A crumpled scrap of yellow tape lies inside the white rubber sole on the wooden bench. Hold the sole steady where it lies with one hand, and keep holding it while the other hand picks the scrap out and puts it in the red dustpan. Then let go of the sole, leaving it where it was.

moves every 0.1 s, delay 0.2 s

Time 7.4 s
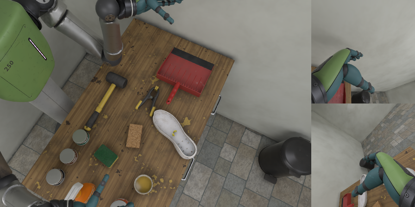C570 R476689248570514570564529429096t515488623i521606624m504606625r487607622l472604602e362729253 L523646390592519466466496406096t515512623i521394624m504394625r487393622l472396602e456720390

hold
Rm500498500
Ri498500500m500481499r500489501l500498501
Ri496500500m500456485r500458494l502476507
Ri495500500m502445462r502437467l506446496
Rm502459456r503449447l507439468
Ri498500500m502482469r502476456l505461455
Rr501496479l501489465
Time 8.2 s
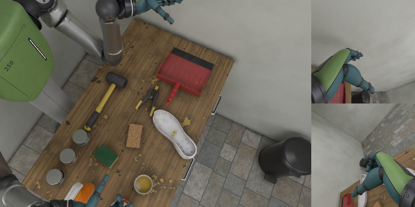C570 R476689248570514569564529429073t515488623i516605624m505548591r489543591l477550598e362729253 L523646390592519466466496406096t515512623i521394624m504394625r487393622l472396602e456720390

Rm500499494l500501483
Rm500500495r500500498
Rr500501496l501500497 Lm500502500
Li498500500m500519499r500511501l500502501
Rr500500498 Li496500500m500544485r500542494l502524507
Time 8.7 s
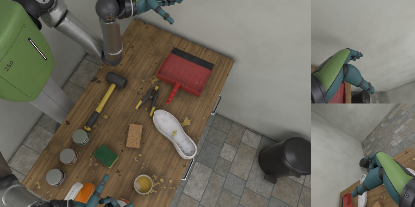C570 R476689248570514569564529429072t515488623i516605624m506544575r490539568l479539560e362729253 L523645390592519466466496406096t515512623i521394624m504394625r487393622l472396602e456720390

Rr500500499 Li495500500m501555462r502563467l506554496
Lm502541456r503551448l507561468
Li498500500l504538454
Lm501504487l502511463
Lm501501494l500500484
